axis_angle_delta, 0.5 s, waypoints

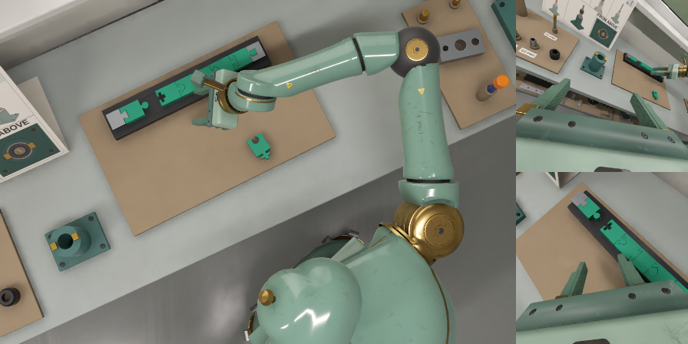R 616 -99 87, 43 41 -80, 68 -73 0, 56. L 366 378 232, 76 -34 -55, -22 -94 27, 110. Base. Camera 308 -3 1363, 9 -7 -99, -68 -73 -1

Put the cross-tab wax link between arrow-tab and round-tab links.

right position: -8.6 -2.8 -1.0; rotation: -0.10 0.22 -0.97 33.7
left position: 0.0 0.0 0.0
base: 0.0 0.0 0.0
